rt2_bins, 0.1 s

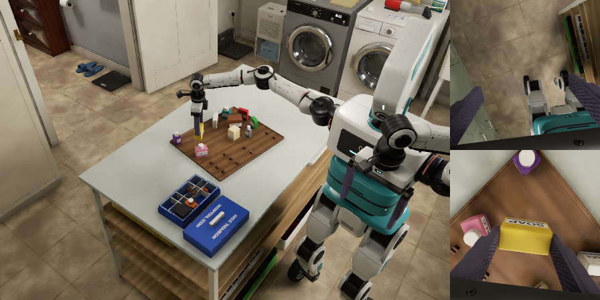R 230 -784 104, 0 0 -100, -76 -65 0, 72. L 412 156 483, 0 0 -100, 0 -100 0, 128. Base. Camera 1139 378 1259, -51 -55 -66, -74 67 1

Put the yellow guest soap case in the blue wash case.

0 139 137 140 128 128 123 131 128 128 128 128 128 128 0 128 128 128
